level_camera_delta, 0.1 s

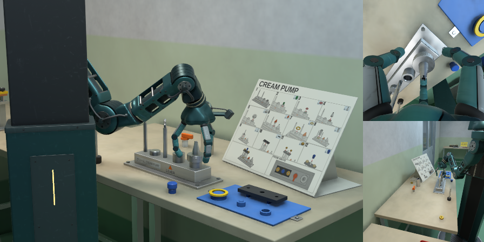R 48 461 1632, 0 100 0, -60 0 -80, 90, tips 0 -54 153, 46 27 152, -46 26 152. Base. Camera 1397, 0 22 98, 100 0 0

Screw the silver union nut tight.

R497503500500500500490t500505500i496497500m505497500 B500500500
